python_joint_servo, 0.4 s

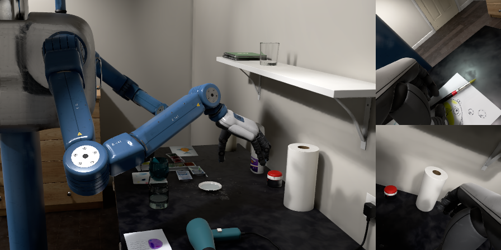R joints 8 55 -4 124 43 -73 48, 661 -395 217, 11 24 -96, 97 -22 6, 114, tips 21 -1 177, 30 134 178, 5 134 178, -18 134 173, -39 134 152. L joints 46 46 -81 118 86 -98 -111, 369 199 6, 0 1 -100, 100 -7 0, 9, tips 24 -45 155, 25 -88 156, 9 -61 105, -14 -57 94, -30 -55 85. Torso joints 412. Camera 182 -1675 663, 21 95 -24, 98 -21 2
right.servo_j([0.139, 0.954, -0.077, 2.158, 0.753, -1.283, 0.842])
right.gripper.move(0.114)
right.move_thumb(0.021, -0.001, 0.177)
right.move_index(0.030, 0.134, 0.178)
right.move_middle(0.005, 0.134, 0.178)
right.move_ring(-0.018, 0.134, 0.173)
right.move_little(-0.039, 0.134, 0.152)
left.servo_j([0.803, 0.800, -1.409, 2.061, 1.507, -1.719, -1.946])
left.gripper.move(0.009)
left.move_thumb(0.024, -0.045, 0.155)
left.move_index(0.025, -0.088, 0.156)
left.move_middle(0.009, -0.061, 0.105)
left.move_ring(-0.014, -0.057, 0.094)
left.move_little(-0.030, -0.055, 0.085)
torso.move(0.412)

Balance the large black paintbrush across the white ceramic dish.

right.move_ring(-0.018, 0.135, 0.173)
right.move_little(-0.040, 0.136, 0.151)
left.servo_j([0.798, 0.798, -1.412, 2.056, 1.501, -1.714, -1.950])
left.gripper.move(0.008)
left.move_index(0.025, -0.089, 0.156)
left.move_middle(0.009, -0.062, 0.105)
left.move_ring(-0.014, -0.057, 0.093)
left.move_little(-0.029, -0.055, 0.085)
